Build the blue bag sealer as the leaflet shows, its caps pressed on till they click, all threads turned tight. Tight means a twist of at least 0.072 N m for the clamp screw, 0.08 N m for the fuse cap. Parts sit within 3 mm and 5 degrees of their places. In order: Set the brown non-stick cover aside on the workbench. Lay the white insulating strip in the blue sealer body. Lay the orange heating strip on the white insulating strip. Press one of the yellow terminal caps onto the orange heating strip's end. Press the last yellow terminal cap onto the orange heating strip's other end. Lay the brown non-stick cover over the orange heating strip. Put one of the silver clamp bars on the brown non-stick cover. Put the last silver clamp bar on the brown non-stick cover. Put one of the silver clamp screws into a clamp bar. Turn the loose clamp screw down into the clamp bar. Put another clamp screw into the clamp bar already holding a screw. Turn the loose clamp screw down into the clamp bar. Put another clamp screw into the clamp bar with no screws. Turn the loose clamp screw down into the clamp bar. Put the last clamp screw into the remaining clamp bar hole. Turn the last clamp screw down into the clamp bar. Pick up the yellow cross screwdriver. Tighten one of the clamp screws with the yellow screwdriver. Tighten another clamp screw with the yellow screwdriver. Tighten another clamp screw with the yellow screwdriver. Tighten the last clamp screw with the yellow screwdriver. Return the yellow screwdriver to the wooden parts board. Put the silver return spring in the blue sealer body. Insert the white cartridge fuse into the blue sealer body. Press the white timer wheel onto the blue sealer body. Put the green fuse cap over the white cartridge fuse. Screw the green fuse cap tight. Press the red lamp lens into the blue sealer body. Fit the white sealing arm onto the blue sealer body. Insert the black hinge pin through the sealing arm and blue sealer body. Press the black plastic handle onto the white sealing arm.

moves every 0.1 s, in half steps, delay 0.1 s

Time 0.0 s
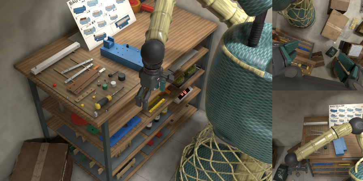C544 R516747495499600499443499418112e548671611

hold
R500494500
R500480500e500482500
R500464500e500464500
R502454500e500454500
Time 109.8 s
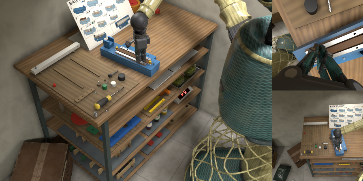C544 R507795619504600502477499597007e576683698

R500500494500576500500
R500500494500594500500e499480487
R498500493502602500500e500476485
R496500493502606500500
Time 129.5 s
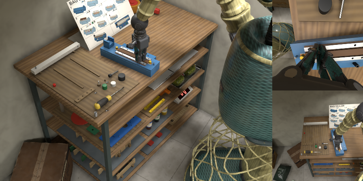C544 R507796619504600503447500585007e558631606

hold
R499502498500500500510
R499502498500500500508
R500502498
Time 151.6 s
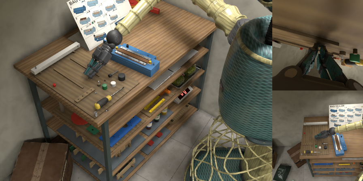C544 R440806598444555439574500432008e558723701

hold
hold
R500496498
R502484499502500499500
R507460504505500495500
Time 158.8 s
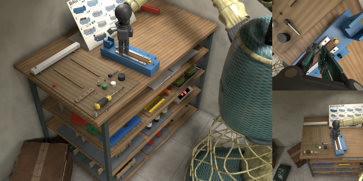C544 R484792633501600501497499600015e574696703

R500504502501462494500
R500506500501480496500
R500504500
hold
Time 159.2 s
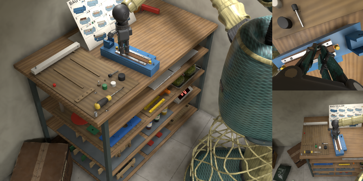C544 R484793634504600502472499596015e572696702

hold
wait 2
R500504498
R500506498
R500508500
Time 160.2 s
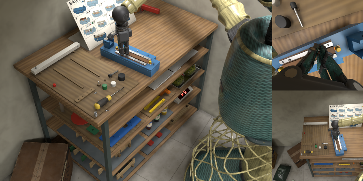C544 R484795634504600502472499596008e572696702

hold
R500500498500512500500e501504502
R501500496500528500500
R501500496500552500500
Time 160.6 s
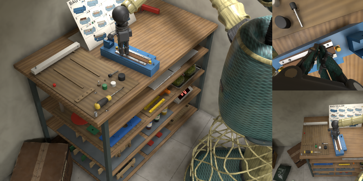C544 R484795634504600502478499598007e572697702

R500500494502576500500e497492495
R498500491500594500500
R498502491500602500500
R496502493500606500500e500486494
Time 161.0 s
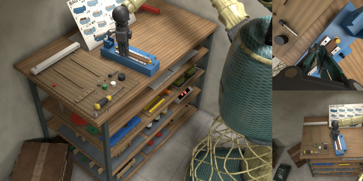C544 R484795633504600500527499596007e572695701

R495502495500606500500
R495502497500606500500e500482492
R493502496500606500500
R492502498500606500500e497476487
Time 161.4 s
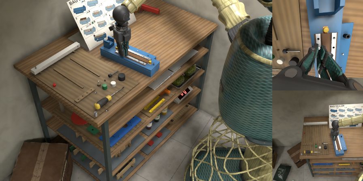C544 R483795631502600497587500549007e572691700

R492500498500604500500e499478489
R494500500500602500500e497476487
R495500503500602500500
R495500503500602498500e495466478
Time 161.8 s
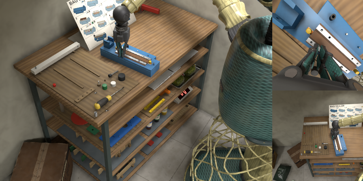C544 R481795631497600496594501466007e571684696

R497500503500604498500
R497500505502604499500e491460471
R499500506502606500500
R500500506500606500500e490456465
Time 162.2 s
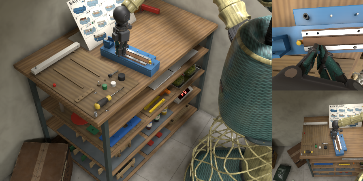C544 R480795632495600499543501410007e569675690

R500500506500606500500e487456462
R502500507500606498500
R503500505500608498500e482450448
R505500503500610500500e483452444
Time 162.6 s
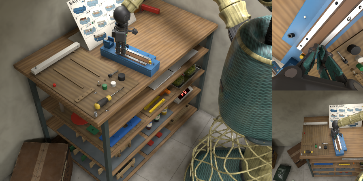C544 R480795634495600502476501403007e568668683

R507500504502610500500e480450439
R510500502502614500500e478448432
R508500500500616498500e476450426
R509500498500616498500e475452421
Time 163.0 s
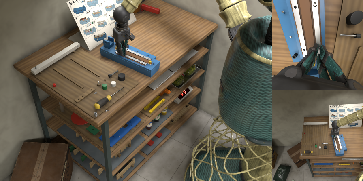C544 R481795635497600505412500452007e564657671

R509500498500616500500e475456419
R507500496502616500500e476458417
R505498495502614500500
R504496493500604500500e481472429
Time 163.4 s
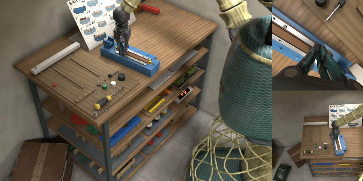C544 R483795635502600505406500535007e559648654

R504496493500588500500e481476429
R503496495500562500500e481478427
R501496496500538500500e483482438
R500496498500516500500
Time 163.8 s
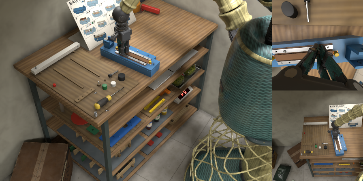C544 R484795634504600503447499585007e555642638

R500498500500504500500
hold
hold
hold
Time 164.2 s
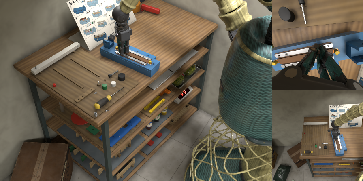C544 R484795634504600503453499588007e554641634

R500500498500500500510
R502500499500500500507
hold
R500498500500492500500e500500494
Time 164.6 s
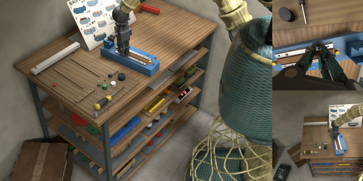C544 R484795634505600503453499588014e554641634

R498498501500482500500e497498487
R498498501500462500500
R497500503500438500500
R497500505500416500500
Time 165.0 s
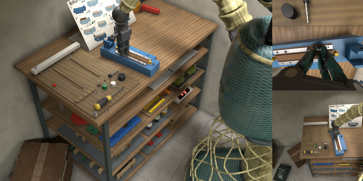C544 R483795634504600504436500577014e555641635

R495500505500400500500e520518567
R493500502500392500500e523524578
R494500500500390500500e522530582
R492500498500390500500e524534583
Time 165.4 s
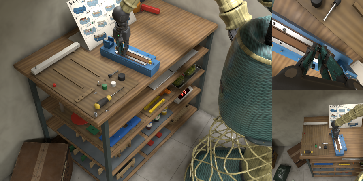C544 R482795635501600506403500523014e558644646

R490500498500390500500e524540584
R493500496500390500500e524546583
R495500495500390500500e523548580
R496500493500390500500
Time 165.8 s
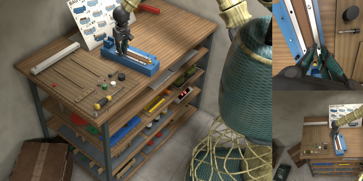C544 R481794635497600505417501444014e563653664

R496500493500388500500e521554571
R498502491500390500500
R500502492498392500500e518558560
R500500492498394500500e517556556
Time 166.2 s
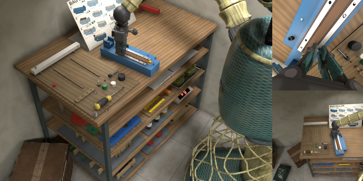C544 R480795633495600502485501401015e567664679

R502500492500394500500e514554549
R504500491500394500500e512550542
R504500491500394500500e509546537
R506500493500394500500e507542531
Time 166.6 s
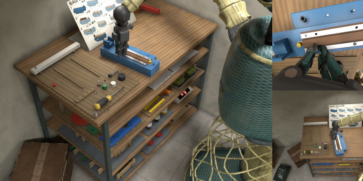C544 R480795632496600498567501426014e570678692

R507500496500394500500e506540526
R507500496498398500500
R507500498498408500500
R506500500500422500500e502524515
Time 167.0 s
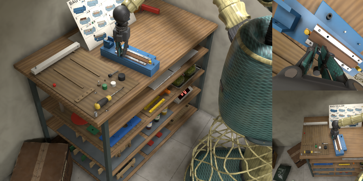C544 R481795631499600496600500493014e571685696

R506500500500446500500
R502498499500468500500
R500500498500486500500
hold
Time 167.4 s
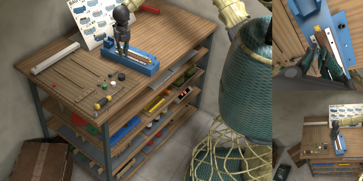C544 R482795631501600496596500527014e571687698

hold
hold
R500498498
R500496498500500500485
hold
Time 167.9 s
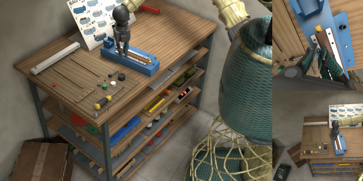C544 R482795631501600496596500528014e571687698

hold
hold
R500500500500502500500
R500500500500512500500
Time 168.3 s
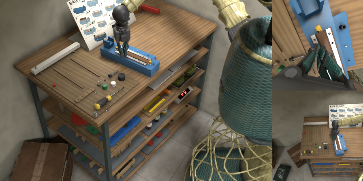C544 R482794631501600496596500528007e571687698

R498502500500524500500
R496502499502548500500e500490494
R496504499502570500500
R494504500500588500500
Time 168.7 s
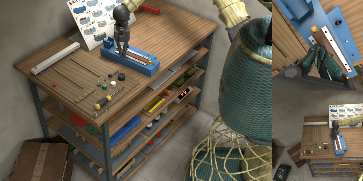C544 R482794631500600496600500502007e571686697

R493506502500600500500e495468480
R493506502500606500500
R495506505500608500500e491462471
R496506507500608500500
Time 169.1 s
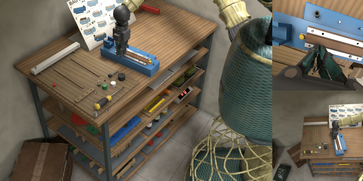C544 R480794631496600497576501435007e571679693

R498506508500608498500e487456462
R498506508500606498500e484454457
R500506508500606498500e481452452
R502506507502608500500e481448446
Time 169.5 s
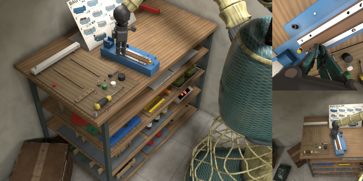C544 R479795633494600500498500400007e568667682

R504506507502612500500
R506506508500612498500e476446430
R507506506500612498500e475450428
R509506504500614498500e472452423
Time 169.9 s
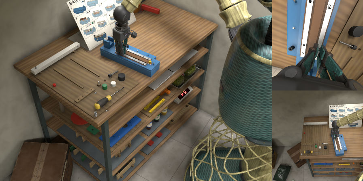C544 R480795634496600504433500426007e565658672

R510506502500614500500e472454416
R510506501502612499500e470458414
R511506499502612499500e470464414
R509506498500612498500e470468416
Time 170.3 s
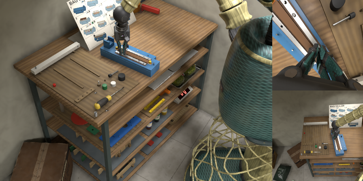C544 R482795635499600506400499500007e561648656

R509504496500612498500e472472416
R507502496500604498500e476478424
R505500495500592498500
R503498495500570500500
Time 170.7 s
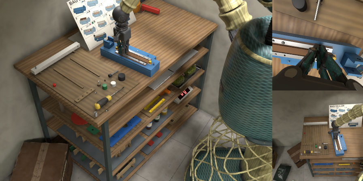C544 R484795634504600504429500570007e556642640

R503496497502546500500e485486445
R501496496502524500500e490490456
hold
R500498498500502500500
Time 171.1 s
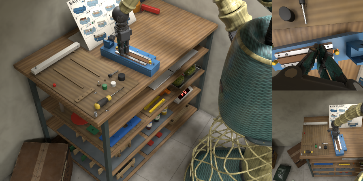C544 R484795634505600504453499588007e553640629

hold
R500498500500500500508
hold
hold
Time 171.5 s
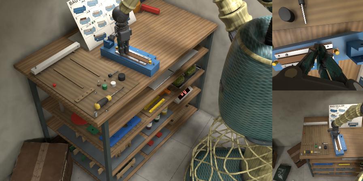C544 R484794633505600503454499589013e553640628

hold
hold
R500498498500492500500
R502498500500482500500
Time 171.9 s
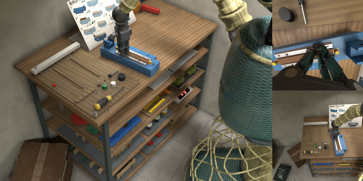C544 R484795634505600503453499588015e553640628

R500498502500462500500
R497500503500438500500
R495500503500418500500e516512558
R495500503500402500500
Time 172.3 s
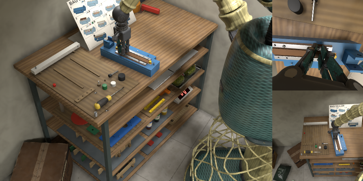C544 R483794634503600505425499566015e554640633

R495500503500392500500e523524580
R493500502500390500500
R492500500500390500500e524534584
R492500498500390500500e524540584
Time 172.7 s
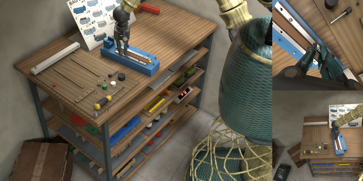C544 R482794635499600506401500483015e560647654

R493502496500390500500e524544584
R493500496500392500500e522548582
R493500494500392500500e522552578
R496500493500390500500e521554573
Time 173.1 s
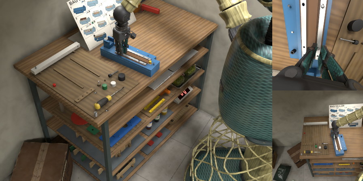C544 R480794634495600504445501417015e565657671

R498502491500390500500
R500502492500390500500e519556563
R502500490500390500500e518558558
R502500492500392500500e516554551
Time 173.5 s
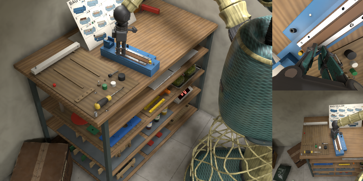C544 R480794633494600501513501401015e568666681

R504500493500394500500e511550544
R504500493500396500500e511548538
R506500493500396500500e508544533
R508502494500394500500e505542528
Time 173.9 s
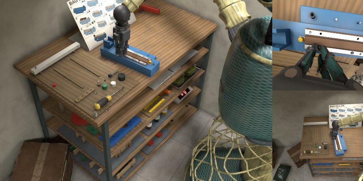C544 R480794632496600497580501439015e570677691

R507500496500394500500e504538524
R509500498500396500500
R508498500500396500500
R508500500500394500500e502532517
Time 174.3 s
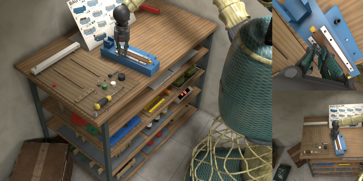C544 R482795631500600496597501523015e572686697

R506500501500396500500e500530515
R505502503500408500500
R506500501500422500500
R504498499500444500500e499514506
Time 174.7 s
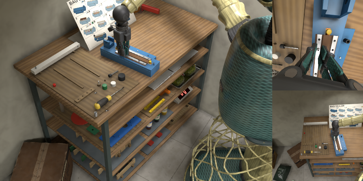C544 R483795632503600498566500575015e572690699

R502498500500466500500
R500502502500484500500
R500500500
hold
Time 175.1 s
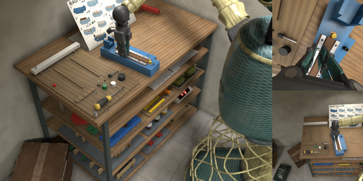C544 R484795632503600499547500588015e572692700

hold
hold
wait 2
R500498498500500500485
hold
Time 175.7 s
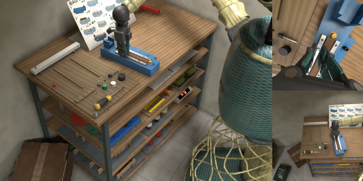C544 R484795632503600499548500588015e572692700

hold
hold
R500498498500502500500
R500500498500512500500
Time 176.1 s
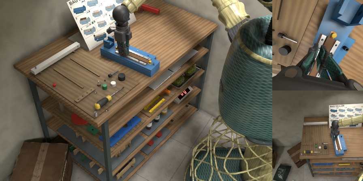C544 R484795632504600498548500588007e572692700

R499500498500524500500
R497502495500546500500
R497502495500570500500e500488494
R495504495500588500500
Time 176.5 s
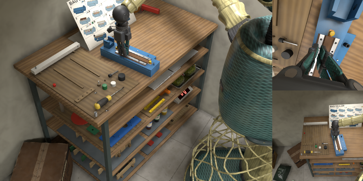C544 R483795632503600498563500577007e572691699

R493504496500600500500e499482489
R493504496500604500500e497478487
R492504498500606500500e496474484
R492504500500606500500e494470482
